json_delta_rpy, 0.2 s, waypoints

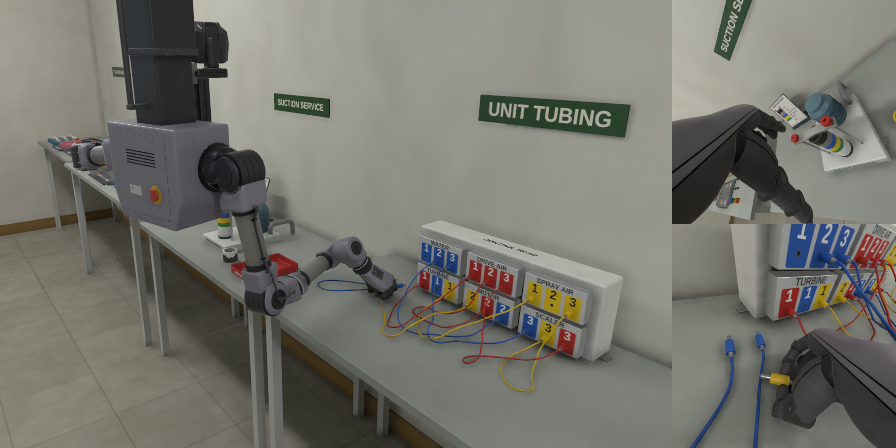R 499 -367 -3, 35 22 -91, 38 -92 -8, 4, tips 16 33 108, 22 60 109, 5 44 74, -11 40 66, -27 38 59. L 469 483 299, 9 34 -94, -98 -12 -14, 96, tips 15 12 123, 26 -105 124, 5 -106 125, -16 -106 122, -40 -102 103. Base. Camera -821 -1160 730, 76 57 -31, 60 -80 1

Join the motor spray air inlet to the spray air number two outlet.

{"right": {"position": {"x": 0.0, "y": -0.1, "z": -0.6}, "grip": 0.00, "thumb": {"thumb_x": -1.0, "thumb_y": 2.4, "thumb_z": 0.0}, "index": {"index_x": -1.0, "index_y": -5.0, "index_z": 0.0}, "middle": {"middle_x": 0.0, "middle_y": 0.0, "middle_z": 0.1}, "ring": {"ring_x": 0.0, "ring_y": 0.0, "ring_z": -0.1}, "little": {"little_x": 0.1, "little_y": -0.2, "little_z": -0.4}}, "left": {"position": {"x": -0.1, "y": 0.0, "z": 0.1}}, "base": {"forward": 0.0, "left": 0.1, "turn_left": 0.0}}
